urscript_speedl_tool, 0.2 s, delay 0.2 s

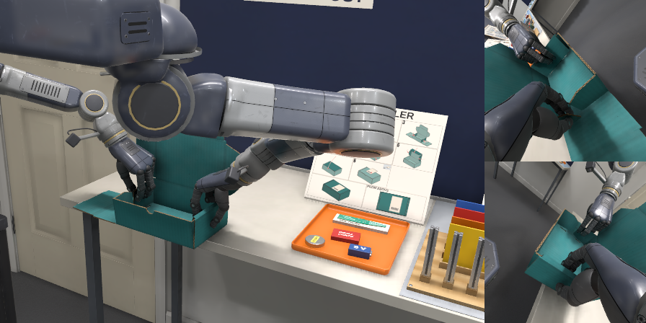R -54 503 1023, -11 99 7, -87 -13 48, 15, tips 16 32 123, 24 62 125, 6 62 124, -10 43 58, -22 41 53. L -231 503 1143, 8 98 16, -87 -1 49, 0, tips 15 -40 123, 23 -53 124, 6 -55 124, -10 -42 56, -22 -42 51. Base. Camera 1344, 2 33 94, 100 -5 0

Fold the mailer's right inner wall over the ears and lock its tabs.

speedl(in_tool([0.000, -0.001, 0.002, 0.00, 0.00, -0.02]), a=5) # right
rq_move(251) # right
set_thumb([-0.005, -0.010, 0.006]) # right
set_index([0.000, 0.005, 0.004]) # right
set_middle([-0.004, 0.008, 0.004]) # right
set_ring([0.000, 0.002, -0.007]) # right
set_little([0.000, 0.000, 0.000]) # right
speedl(in_tool([-0.001, 0.003, 0.001, 0.00, 0.00, 0.00]), a=5) # left
rq_move(255) # left
set_thumb([0.000, 0.000, 0.000]) # left
set_index([0.000, 0.000, 0.000]) # left
set_middle([0.000, 0.000, 0.000]) # left
set_ring([0.000, 0.000, 0.000]) # left
set_little([0.000, 0.000, 0.000]) # left
set_base([0.000, 0.000, 0.00])
